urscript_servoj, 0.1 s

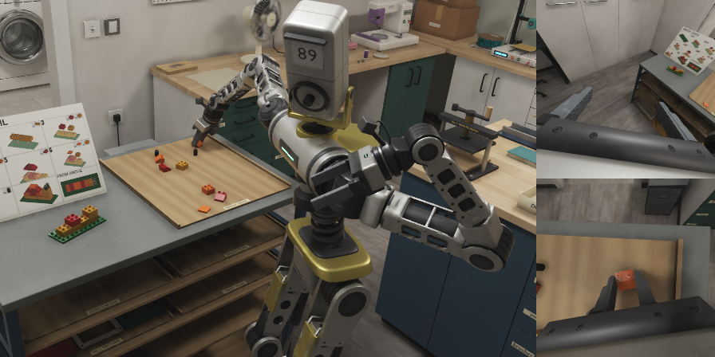R joints 51 108 -111 64 -28 21 -25, 127 -798 30, 28 -38 -88, -80 -60 0, 30. L joints 101 132 -35 132 -40 79 -10, 202 344 453, 80 -30 -52, -42 -90 -13, 110. Torso joints 463. Base. Camera 663 1190 985, -34 -81 -47, -93 35 7
servoj([0.8887, 1.8806, -1.9430, 1.1155, -0.4836, 0.3686, -0.4387]) # right
rq_move(184) # right
servoj([1.7555, 2.3054, -0.6050, 2.2973, -0.6914, 1.3856, -0.1795]) # left
rq_move(0) # left
set_torso([0.463])
set_base([0.000, 0.000, 0.0000])

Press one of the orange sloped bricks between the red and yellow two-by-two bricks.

servoj([0.8737, 1.8886, -1.9247, 1.1229, -0.4918, 0.3722, -0.4305]) # right
rq_move(208) # right
servoj([1.7560, 2.3057, -0.6058, 2.2973, -0.6916, 1.3857, -0.1800]) # left
set_base([0.000, 0.000, -0.0001])
